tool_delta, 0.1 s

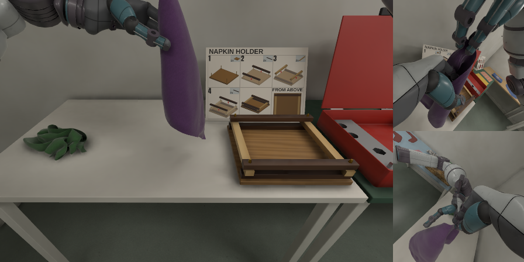R -82 -46 467, -1 100 0, -99 0 -17, 0, tips 17 48 154, 31 57 153, 6 63 156. L -56 72 425, 80 43 -42, -46 -1 -89, 29, tips 22 -33 153, 30 -82 154, 6 -82 154. Base. Head 0 35. Camera 434, 0 58 81, 100 0 0

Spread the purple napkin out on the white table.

R499500500t506521493i499492496m501492497 L467502505486500506500t500500500i500500499m500500500 B500500500 E500500
